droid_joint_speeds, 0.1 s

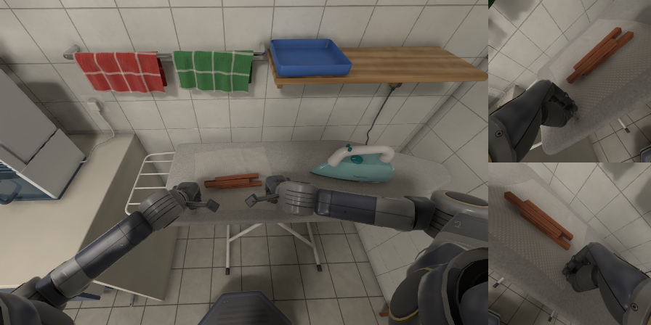R joints 50 64 -111 117 -159 73 -104, 430 -116 910, 1 1 -100, 100 7 1, 0, tips 13 46 120, 21 48 124, 3 49 125, -13 50 122, -27 53 109. L joints 64 42 -104 119 12 -78 51, 422 134 909, 1 0 -100, -100 6 -1, 0, tips 14 -49 121, 23 -49 125, 3 -49 125, -13 -51 121, -27 -53 109. Torso joints 637. Base. Camera 110 -5 1494, 64 -4 -77, -7 -100 0

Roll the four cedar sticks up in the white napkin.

[-0.03, 0.00, 0.01, -0.03, 0.00, 0.00, 0.00, 1.00, -0.013, -0.107, 0.042, 0.011, 0.090, 0.032, -0.012, 0.076, 0.024, -0.005, 0.060, 0.005, -0.005, 0.050, 0.005, -0.05, 0.00, 0.06, -0.05, 0.02, 0.02, -0.02, 1.00, -0.003, 0.066, 0.008, 0.009, -0.058, 0.013, -0.004, -0.061, 0.006, 0.000, -0.050, 0.005, -0.005, -0.035, 0.005, 0.000, 0.000, 0.000, 0.00]
